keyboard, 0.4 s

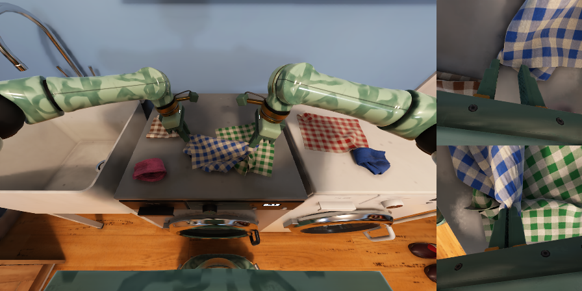R 112 366 299, -20 98 2, 13 0 99, 2. L -120 407 371, 26 97 1, 7 -1 -100, 28. Base. Head 0 52. Camera 1297, 0 79 62, 100 0 0

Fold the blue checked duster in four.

R> x1 L> d7 r29 s35 q1
